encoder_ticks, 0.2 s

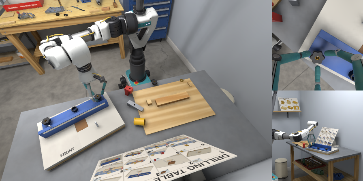R joints 106 78 -69 98 -87 112 -81, 503 -430 80, 0 0 -100, 20 -98 0, 41, tips 0 -27 199, 24 13 200, -23 13 199. Torso joints 166. Base. Camera 963 -365 654, -57 20 -79, 36 93 -2
3250,2938,1263,3169,1057,3319,1128,41,0,-27,199,24,13,200,-23,13,199,166,0,0,2048

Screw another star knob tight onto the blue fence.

3255,2940,1252,3170,1059,3312,695,41,0,-27,199,24,13,200,-24,14,199,167,0,0,2048
